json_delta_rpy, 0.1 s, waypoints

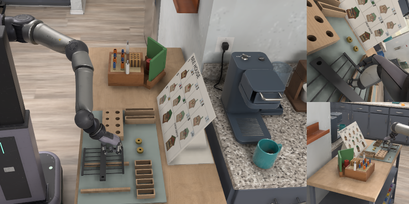R -405 -477 872, -11 2 -99, -10 -99 -1, 21, tips 13 16 105, 13 63 105, 5 37 63, -8 33 55. Base. Camera -1289 -403 1897, 74 -19 -65, -19 -98 6

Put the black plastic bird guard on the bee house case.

{"arm": {"position": {"x": -3.3, "y": 26.9, "z": 10.6}, "grip": 0.27, "thumb": {"thumb_x": 0.3, "thumb_y": 0.1, "thumb_z": 0.0}, "index": {"index_x": 0.0, "index_y": 0.1, "index_z": 0.0}, "middle": {"middle_x": -0.2, "middle_y": 0.0, "middle_z": -0.5}, "ring": {"ring_x": 0.0, "ring_y": 0.4, "ring_z": 1.0}}, "base": {"forward": 0.0, "left": -0.7, "turn_left": 0.1}}
